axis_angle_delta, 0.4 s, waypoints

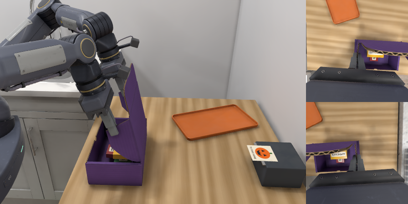R 498 -154 188, 31 -6 -95, -17 -99 0, 2. L 542 58 188, 31 -7 -95, -23 -97 0, 2. Base. Camera 504 -752 596, 14 86 -48, 99 -16 0

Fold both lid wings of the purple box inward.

right position: -2.8 0.9 -2.5; rotation: -0.15 -0.97 -0.21 17.3; gripper: 0.0
left position: -2.8 0.4 -2.5; rotation: -0.27 -0.94 0.20 17.4; gripper: 0.0
base: 0.0 0.0 0.0
